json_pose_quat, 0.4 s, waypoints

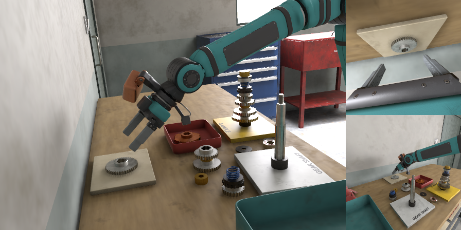R 840 436 88, 66 34 -67, -46 89 -1, 102. Camera 554 1173 402, 21 -93 -32, -98 -19 -8
{"arm": {"position": [0.840, 0.436, 0.088], "rotation": [0.393, -0.218, 0.889, 0.093], "gripper": 0.102}}

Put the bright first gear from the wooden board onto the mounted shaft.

{"arm": {"position": [0.846, 0.445, 0.088], "rotation": [0.394, -0.232, 0.884, 0.102]}}
